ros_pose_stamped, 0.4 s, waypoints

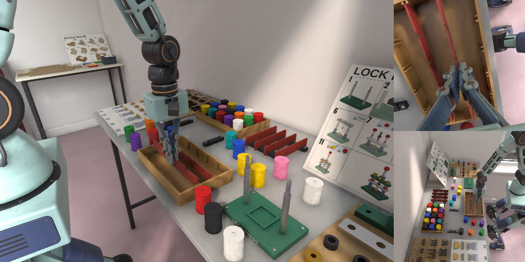R 355 102 834, -1 0 -100, -99 -11 1, 2. Base. Camera 168 -449 1184, 39 81 -43, 89 -46 -5
pose: {position: {x: 0.3550, y: 0.1017, z: 0.8343}, orientation: {x: 0.745, y: -0.667, z: -0.002, w: 0.003}}
gripper: {position: 0.0018}
base: {forward: 0.0000, left: 0.0000, turn_left: 0.000}

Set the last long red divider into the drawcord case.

pose: {position: {x: 0.3548, y: 0.1015, z: 0.8241}, orientation: {x: 0.745, y: -0.667, z: -0.002, w: 0.003}}
gripper: {position: 0.0000}
base: {forward: -0.0001, left: 0.0001, turn_left: 0.000}
